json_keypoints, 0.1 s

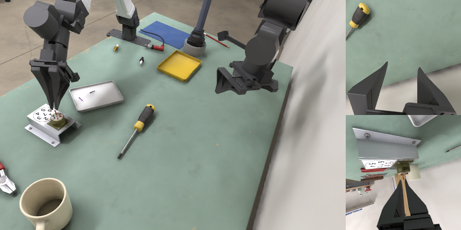R 634 -236 87, 79 34 -51, -38 92 1, 9. L 428 182 166, 10 -4 -99, -64 76 -10, 75. Camera 974 135 555, -69 -12 -71, -32 94 15
{"right": {"points": [539.4, -276.5, 148.6, 639.9, -249.5, 87.1, 628.7, -222.7, 87.5]}, "left": {"points": [416.3, 187.2, 285.4, 397.9, 218.4, 161.6, 458.8, 146.1, 170.6]}}

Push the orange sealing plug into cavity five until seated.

{"right": {"points": [540.3, -271.2, 151.1, 644.1, -245.9, 94.5, 635.4, -218.4, 98.3]}}
